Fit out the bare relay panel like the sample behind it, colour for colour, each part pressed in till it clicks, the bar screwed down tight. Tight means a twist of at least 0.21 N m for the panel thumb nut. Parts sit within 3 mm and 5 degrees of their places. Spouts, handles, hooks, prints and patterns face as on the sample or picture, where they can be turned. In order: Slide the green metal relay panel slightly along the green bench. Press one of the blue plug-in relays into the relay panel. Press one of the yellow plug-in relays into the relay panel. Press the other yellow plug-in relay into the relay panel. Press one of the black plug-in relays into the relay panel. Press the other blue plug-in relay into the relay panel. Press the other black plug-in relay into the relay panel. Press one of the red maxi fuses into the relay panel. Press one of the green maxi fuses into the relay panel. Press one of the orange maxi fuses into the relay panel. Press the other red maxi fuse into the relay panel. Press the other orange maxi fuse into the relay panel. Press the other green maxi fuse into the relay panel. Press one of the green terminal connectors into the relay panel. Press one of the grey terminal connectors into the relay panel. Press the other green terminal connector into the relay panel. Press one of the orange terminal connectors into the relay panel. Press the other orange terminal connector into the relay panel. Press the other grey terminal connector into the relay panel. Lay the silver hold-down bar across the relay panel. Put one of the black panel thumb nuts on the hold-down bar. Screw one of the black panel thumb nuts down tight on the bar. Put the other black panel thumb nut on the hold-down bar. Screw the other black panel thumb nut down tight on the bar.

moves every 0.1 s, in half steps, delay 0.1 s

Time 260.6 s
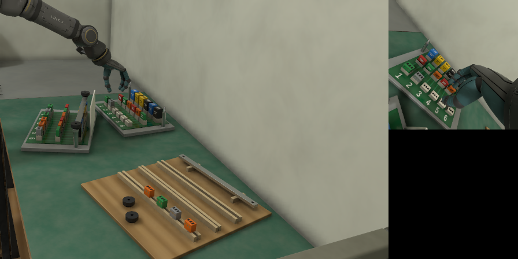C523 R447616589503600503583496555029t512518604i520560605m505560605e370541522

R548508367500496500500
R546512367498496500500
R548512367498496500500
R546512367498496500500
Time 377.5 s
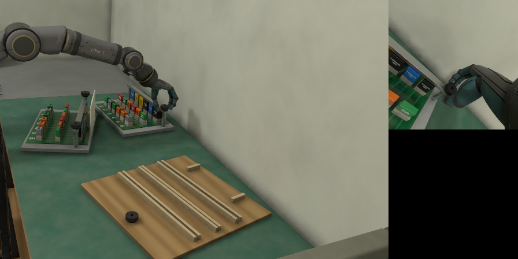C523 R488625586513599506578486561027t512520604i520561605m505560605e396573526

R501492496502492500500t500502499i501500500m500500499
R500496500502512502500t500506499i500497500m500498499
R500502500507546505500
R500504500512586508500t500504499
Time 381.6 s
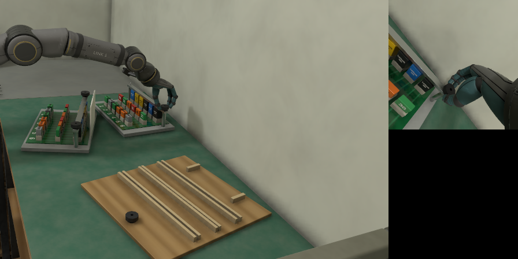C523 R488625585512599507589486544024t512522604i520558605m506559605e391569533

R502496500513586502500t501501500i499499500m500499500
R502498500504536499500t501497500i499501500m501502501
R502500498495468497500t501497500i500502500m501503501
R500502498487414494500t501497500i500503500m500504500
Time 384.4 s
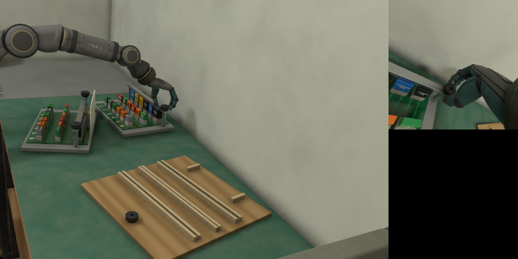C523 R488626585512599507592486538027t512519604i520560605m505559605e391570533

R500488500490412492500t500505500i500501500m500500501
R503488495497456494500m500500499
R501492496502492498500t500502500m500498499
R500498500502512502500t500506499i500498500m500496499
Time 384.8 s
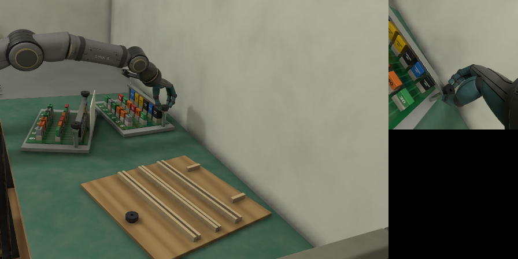C523 R488624585514599507570485569027t513520605i520560605m505559605e397573525

R500504500507548505500t500510498i499496500m500494499
R500504500512586508500t500511497i499496499
R502504498516616509500t501510498
R504500497516620507500t502509497m500495498
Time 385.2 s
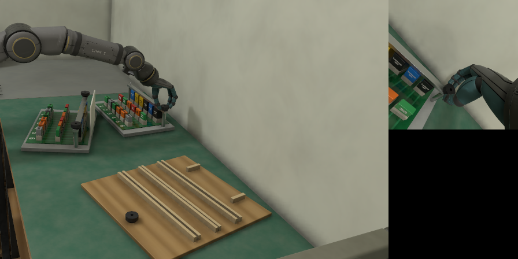C523 R488625585512599507592486536023t512523604i520558605m506558605e391569533

R502498500513588504500t502508498i500497500m500494498
R502498500506548501500t501509498
hold
hold
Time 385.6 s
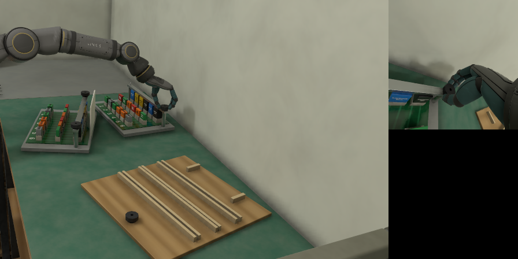C523 R488624585513599508599487498023t513521604i520557605m506557605e388575540

hold
R500500500500498498500t501508499i500499500m499496499
R500502500498488498500t500503500m500499500
R502502498493452497500t500499500i500501500m500501500
R500504498487412496500t500499500i500501500
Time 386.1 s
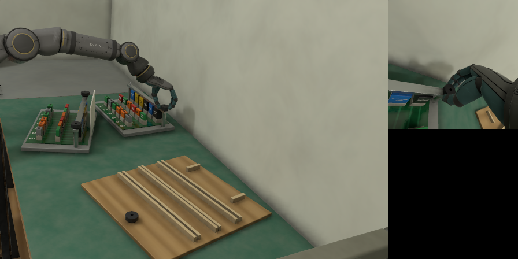C523 R488625586514599507599486501024t513521605i520558605m505558605e388573540

R498502500484380493500t500498500i500502500m500502500
R498496502484376489500t499502500i500498500m499500500
R502490500492412489500t500505499i500499500m500498500
R504488497t500509498i500497500m500495499
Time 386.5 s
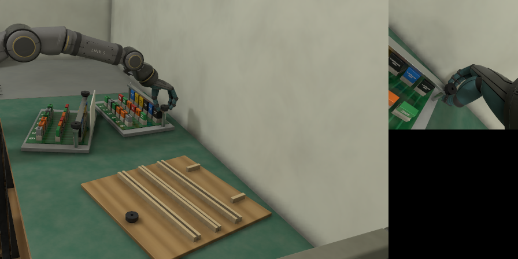C523 R488625586513599506578486561026t513520605i520558605m505559605e396573527

R502492498502492500500t501513497i499496499m500494498
R500496500502512502500t500512497
R500500500507548505500t500512497i499496499
R500500500512586508500t500512497
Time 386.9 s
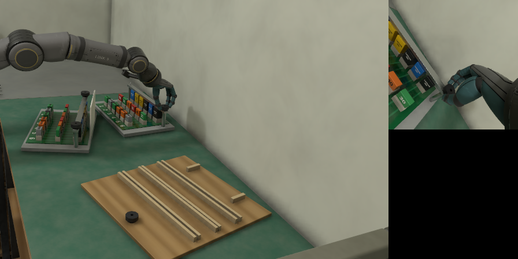C523 R488625586513599507573485567023t513522604i520556605m505557605e395572527

R502500498516616509500
R504498497516620507500
R502496498511588504500
R502496498506548501500
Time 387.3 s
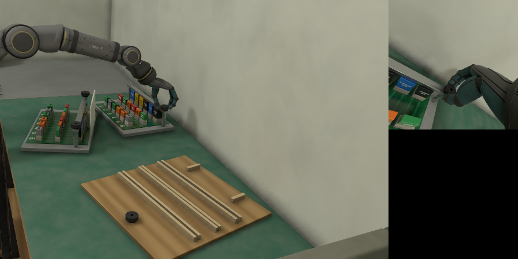C523 R488625586512599508599487510022t513522604i520557605m505558605e389574540

hold
hold
hold
R502498498500496498500t500508498i500497499m500496499
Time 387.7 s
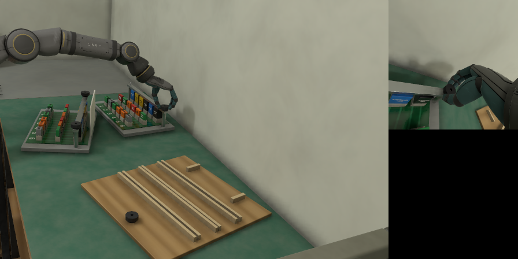C523 R488625586513599508599487497022t513522604i520557605m505558605e388576541

R502500498498486498500t500503500i500499500m500499500
R501502496493450497500t500499500i500501500m500501500
R499502496487412496500t500499500i500502500m500502500
R498502498484382493500t499499500i500502500m500503500
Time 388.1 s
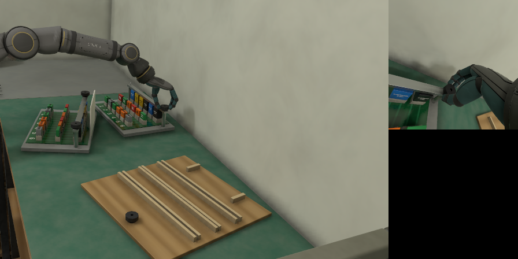C523 R488625585513599507597486520026t514520605i520558605m505558605e389571537

R498494502484376489500t499502499m500498500
R500488502490410490500m500496500
R502488498497456494500t500505499i500499500m500499500
R502492498502490498500t500509498i500497499m500499499
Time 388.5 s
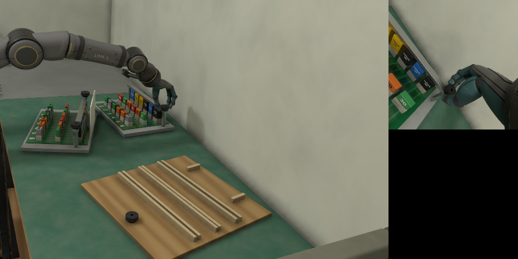C523 R488625586514599507571485569026t513520604i520559605m505558605e396574526

R500496498504510501500t500513497i500495499m500497498
R500500502507546505500
R500502500512586508500t500511498
R502502498516616509500
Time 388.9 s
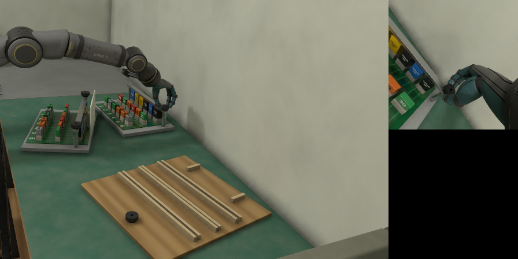C523 R488625586513599507584486552023t512523604i520557605m505558604e394570529

R504498497518622507500
R504498499513588504500t502509498m500495499
R502498500506548499500
hold
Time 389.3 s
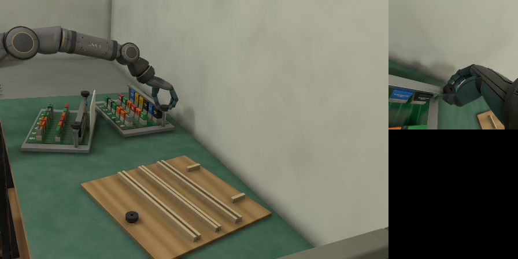C523 R488625586513599508599487499023t513522604i521557605m506558604e388575540

hold
hold
R502500498500498500500t501508498i499498499m500497499
R503500495498488500500t500503500i500499500m500499500
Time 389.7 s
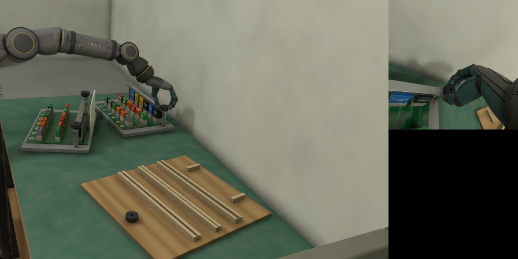C523 R488625586514599508599486498023t513522604i520557605m506558605e388575541

R503502495493452497500t500499500i500501500m500501500
R501504496487412494500t500499500i500501500
R498502498482382493500t499499500i500502500m500503500
R500496500484376491500t499502500m500498501
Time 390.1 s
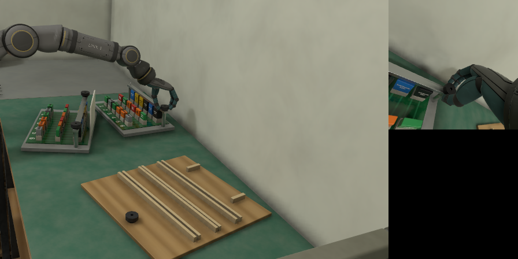C523 R488626585512599506592486537027t513520605i521559605m506560605e391570533

R502488500490412492500m500496501
R504488497499456494500t500504499i499499500m500499500
R502492498502490498500t500509498i499497500m500499499
R500498500504510501500t501513497i499496500m500498498
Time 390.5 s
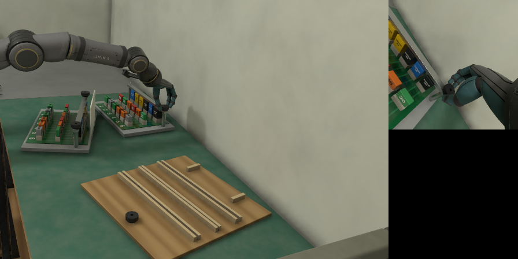C523 R488624585514599507571485569025t513521605i520559605m506559605e397574525

R498500500507548505500
R500502500512586508500i500495499m499496499
R502502498516616509500t501512497
R504500497516620507500
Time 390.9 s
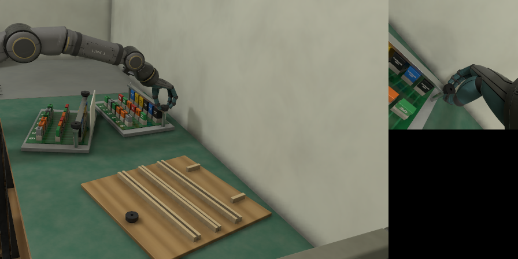C523 R488625585512599508592486536023t512523604i520558605m505559605e391570533

R504496499511590502500i499495499
hold
hold
R502498498
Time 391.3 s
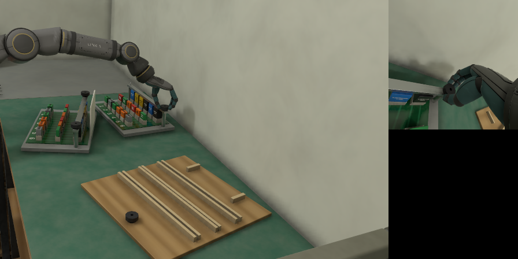C523 R488625586513599507599487498023t512522604i520557605m505558605e388575541

hold
hold
R504500497500498500500t502509498i499497499m500497499
R504500497500488498500t501503500i500499500m500499500
R503502495495452497500t500499500i500501500m500501500
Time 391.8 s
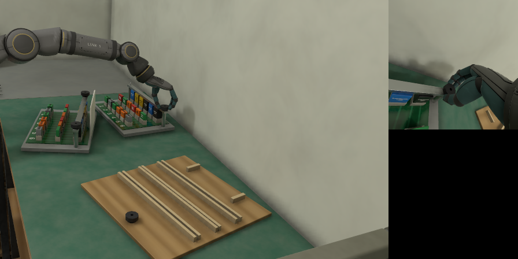C523 R488625586513599507599487500024t512522605i520558605m505558605e388575540

R501502496489412494500t500499500i500502500m500502500
R500502498482382493500t500499500i500502500m500503500
R500496500484376489500t500502499i500497500m501497500
R502488500490412490500i500495500m501495500
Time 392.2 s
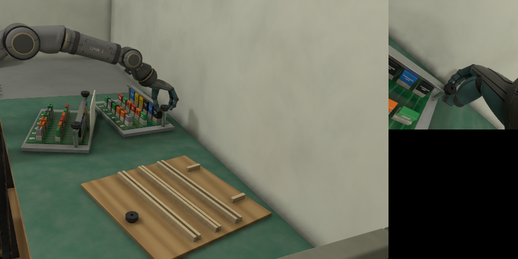C523 R488626586512599506583486554027t512520605i520559605m505560605e394571529

R504488497499456494500
R502492498502492498500t500504499i499500499m500500499
R500496498502512502500t501509498i499499499m500499498
R498500500507548505500t501510498i499498499
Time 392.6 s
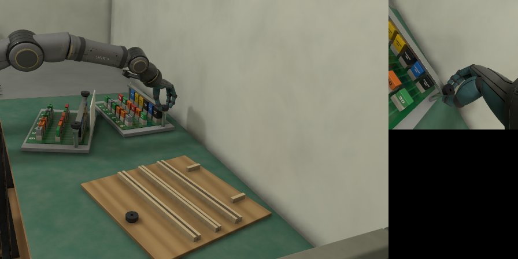C523 R489625585514599507572485568025t513521604i520558605m506558605e396573526

R500502500512586508500t501510498i499496499m500497499
R502500498516614509500t501510498
R504498497518620507500t503510498i499495499m499496499
R502496500513588504500
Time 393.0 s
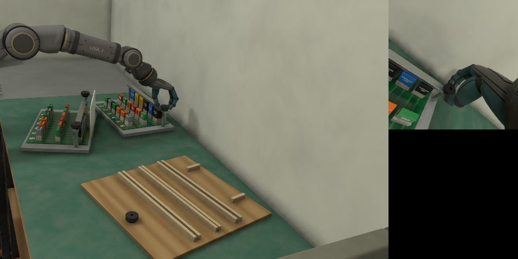C523 R488625585512599508597487518022t510523604i520558605m505557604e390571537

R500496502506548499500t505510498
Rm500499500
hold
Rt506511498
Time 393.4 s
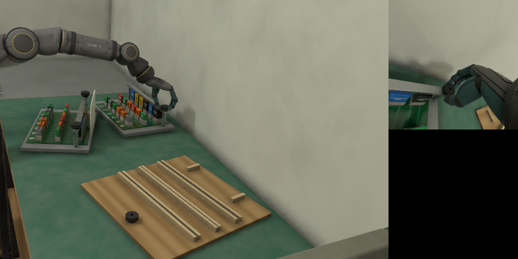C523 R488625585514599508599487498022t510522604i520557605m505556604e388575541

Rt505508499i499497500
R502498502500498500500t502503500i500499500m500499500
R502498500498488500500t500499500i500501500m500501500
R502500498493452497500t500499500
R500502498489412494500t501498500i500502500m500503500e526454436
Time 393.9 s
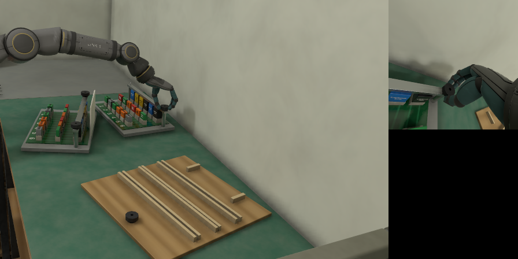C523 R489625585513599507599486506025t509520604i520558605m505557604e389573539

R498502500484382493500t501498500i500503500m500503500
R498496502484376489500t504501500i500497500m500498501
R502488500490412492500i500499500m500501501
R503488495497456494500t503506499i500498500m500499500
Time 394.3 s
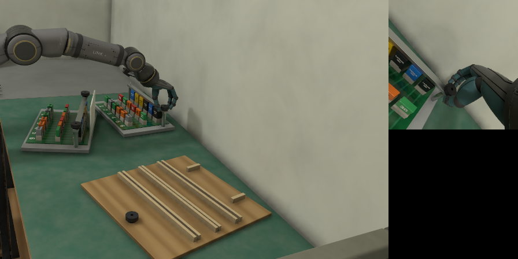C523 R488625585513599506574486566026t512519605i520558605m505558605e396573526

R501492496502492500500t501510498i500498499m500498499
R500498500502512502500t501513497i499496499m500496498
R500502500507548505500
R500504500512586508500i499495499
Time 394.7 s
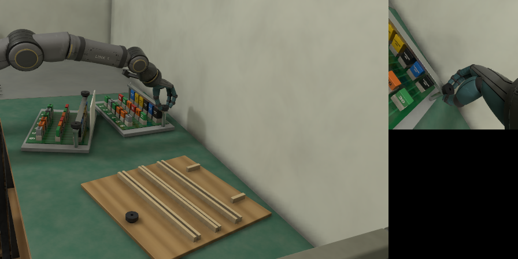C523 R488625585513599507576485563024t512522604i520558605m505557604e396572526

R502502498516616509500
R504500497516620507500m500496499
R504498497511590502500t504510498
R504498497506550499500
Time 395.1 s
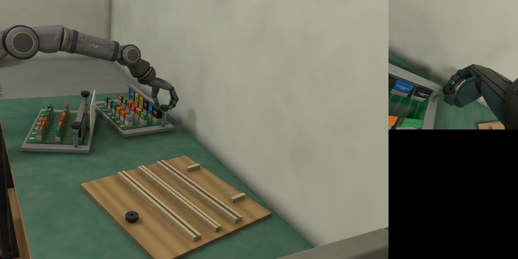C523 R488625585512599508599487505023t510522604i520557605m505558604e389574539

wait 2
Rt505511497
Rt504509498i499497499m500497499
R501500496500498500500t501503500i500499500m500499500
R501500496498488498500t500499500i500501500m500501500
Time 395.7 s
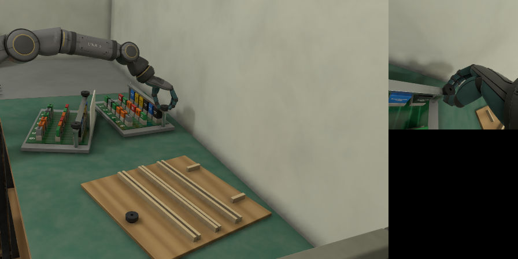C523 R488625585514599508599487497024t510521604i520557605m505558604e389575540

R501502496493452497500t500499500i500501500m500502500
R501504496487412494500t500499500i500502500m500502500
R500502498484382493500t500498500i500502500m500503500
R500494500484376491500t500495500i500505500m500505500
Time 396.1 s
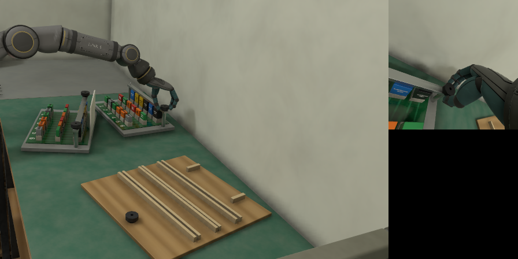C523 R489626585512599507595486529028t510519604i521559605m505560605e392570532

R502488500490410492500t501495500m500504500
R503490495497452494500t502496500
R502496498502484498500
hold
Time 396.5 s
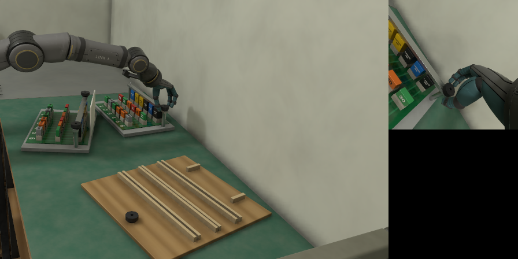C523 R489625585514599507570486570037t512514604i521564605m505564605e397575525

hold
R500498498
hold
hold
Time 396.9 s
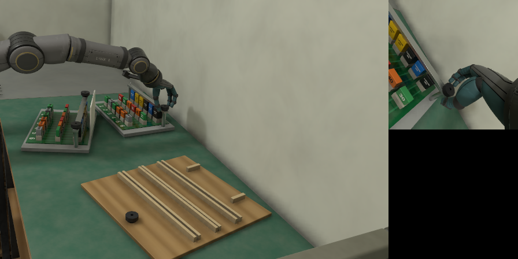C523 R489625585513599508569485571037t512514604i521564605m505564605e397575524

R502498500t501501500
R502496500t501504500i499497500m500498500
Rt500506500i499495500m500496500
R502498498t500505500
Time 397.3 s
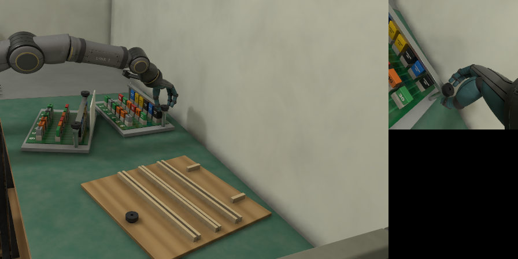C523 R489624585513599508569485571034t513516604i520563605m505563605e397575525

Rt500504500i500495500m500496500
Rt500504500i500495500m500496500
Ri500501500m500496500
Rt500499500i500501500m500496501
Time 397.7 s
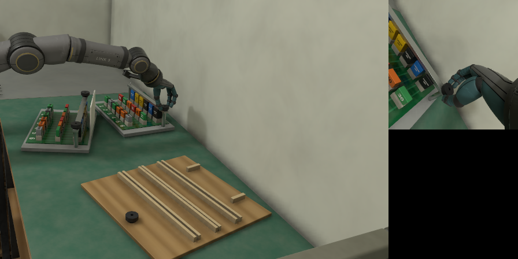C523 R489624585513599508569485571026t513520605i520559606m505558605e397575525

Rm500496501
Rt500508498i500494499m500498499
Rt501516496i499491498m500495497
R498498500500502500500t501511498i499493499m500497498
R498500500502514500500t501512497i499493498m500496498
R500502500504530501500t501514496i499492498m500495498
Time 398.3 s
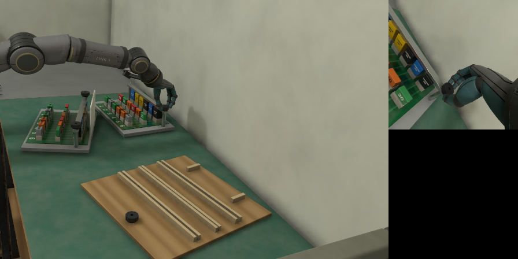C523 R489624585513599508570485570023t513522604i520558605m505556605e397575525

R500506500505540503500t501515496i499491498m500494498
R500506500507544503500t502516496i499491498
R500506500507546503500t504518494i499490497m500493497
R502506500507546503500t506520493i498489497m500492497
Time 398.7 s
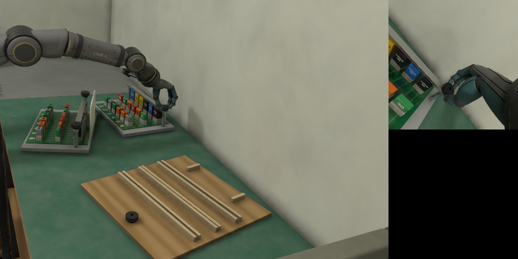C523 R489625585514599508584484553021t510523604i520557605m505555604e394570529

R502504500505546505500t507521493
R502504500507546505500m499492497
R502504500507546503500t509520494
R502504500507548503500
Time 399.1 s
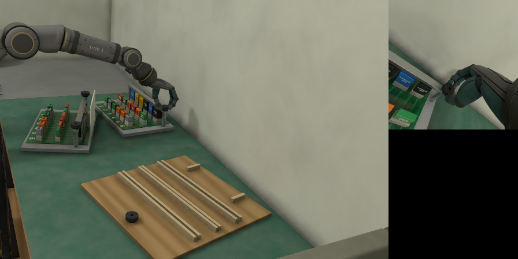C523 R489625585513599508595485528019t508524603i520557605m505555604e390570535

R502504500505548503500
R502502502505544503500t511520493i498489497
R502502502504532501500
hold
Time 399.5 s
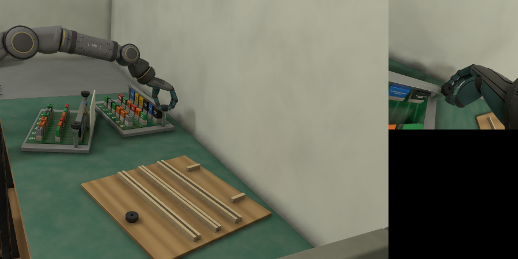C523 R489625584513599507599487502018t507524603i521556605m505554604e389575540

Rt514521493m500494498
hold
hold
R500500502500498500500t508511498i498494499m500497499
R500498502498488500500t499500500i500499500m500500499
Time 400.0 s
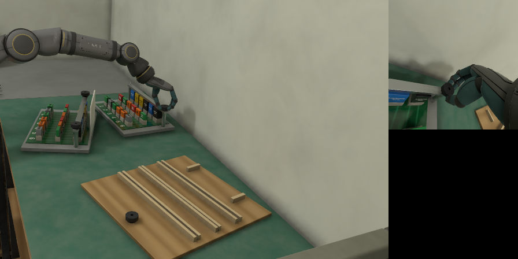C523 R489625584514599508599486497018t507524603i521556605m505553604e389575540

R500498502493452497500t500499500i500501500m500501500
R500502502487412494500t501499500i500502500m500501500
R498500502484382491500t501498500i500502500m500502500
R498496502484378491500t501498500i500503500m500503500
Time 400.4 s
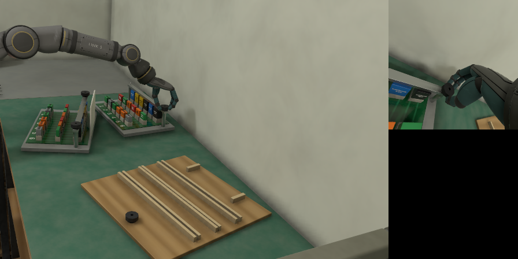C523 R489625585513599507595486529023t506522604i521558605m505555604e392570532

R502490500490410492500t503492500i500507499m500508500
Rt505491500i499507499m501509500
Rt505494501i499504500m501506501
Rt503498501
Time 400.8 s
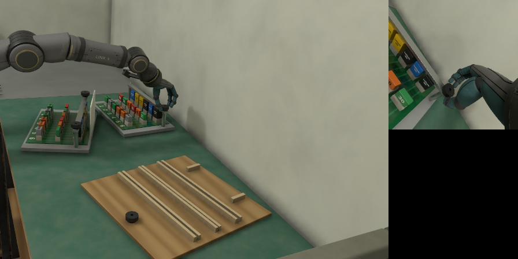C523 R489624585514599507570485570038t510514604i520565605m505564605e397575525

Ri500499501
Rt501504500i500498500m500497500
Rt501506500i500495500m500495500
Ri500495500m500495500
R500500498502514502500t500504500i500495500m500495500
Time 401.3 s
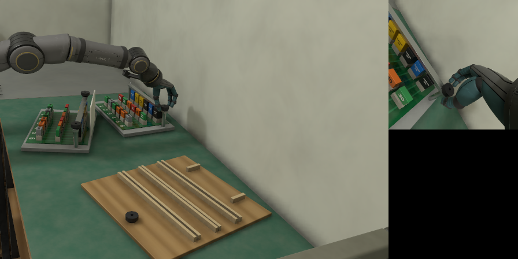C523 R489624585514599507569485570033t512517604i520562605m506562605e397575525

R500504498504528501500t500504500i500495500m500495500
R500506500507540503500t500504500i500495500m500495500
R500506500507544503500t500499500i499500500m500495500
R500506498507546503500t501504499i499497499m500497499
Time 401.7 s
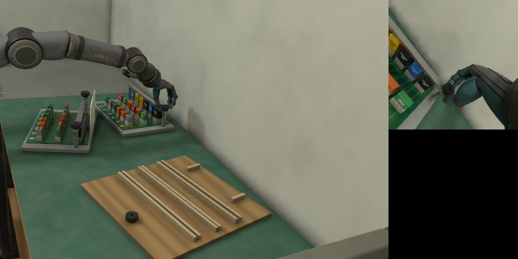C523 R489625585514599508580484558025t512520605i521558606m506557606e395571527

R500502498507546503500t502514496i499493498m499494497
R500500498507546503500t503522493i499489497m499491496
R502498500507546503500t502521493i499489497
R502496500507546503500t503518494m500493497
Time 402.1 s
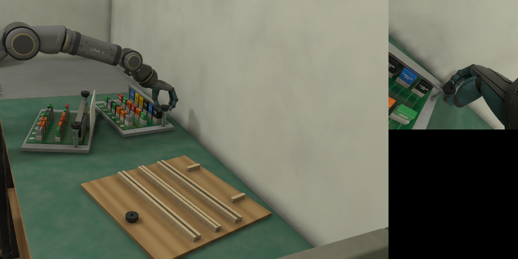C523 R489626585513599508593485534020t511523604i520557605m505554604e391569534

R502496500507546503500t505520494m500493497
R502496500507546503500
R502496500505544503500
R500496500504532501500t508520493
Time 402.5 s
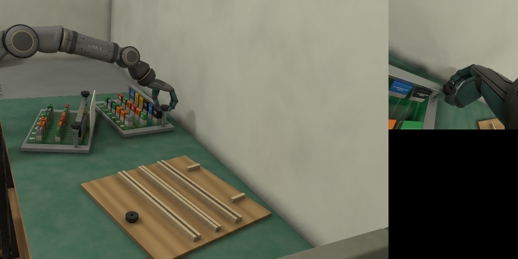C523 R489626585514599508599486508019t508523604i521555605m505554604e389574539

hold
Rt511521493
hold
Rt513520493
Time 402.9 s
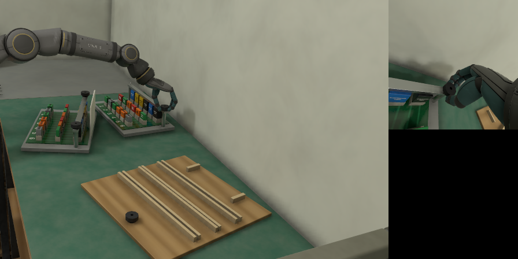C523 R489626585514599508599486497019t506523603i521555605m505554604e388575540

Rt510515496i498493498m500494498
R500492500500498500500t503505499i499498499m500498499
R500490500498488500500t499500500i500501500m500501500
R500492498494452499500t500499500i500501500m500501500
